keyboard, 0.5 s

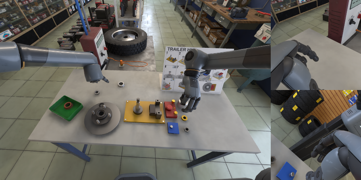R 234 449 295, -22 96 -18, -5 -20 -98, 32, tips 17 23 124, 26 71 125, 6 70 125, -13 40 67. L -218 500 531, 29 87 41, 87 -6 -49, 48, tips 17 -2 124, 27 -90 125, 6 -44 75, -13 -40 67. Head -2 49. Camera 1480, 0 75 66, 100 0 0

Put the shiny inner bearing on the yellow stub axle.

R> x1 L> d94 f17 w60 e4 x1
